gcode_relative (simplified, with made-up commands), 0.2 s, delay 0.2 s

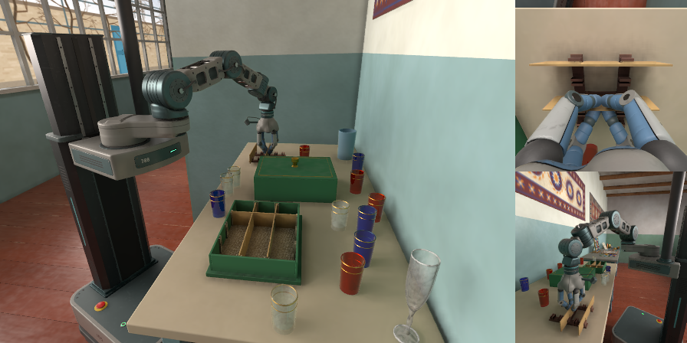R 238 596 45, 0 0 -100, 35 94 0, 5, tips 0 -11 157, 12 0 157, 0 13 157, -13 0 157. Base. Camera 933 -508 481, -52 76 -39, 83 56 -2

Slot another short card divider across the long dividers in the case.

G91 G1 X3.8 Y-5.4 Z34.2 A0.0 B0.0 C-1.0 S0.0
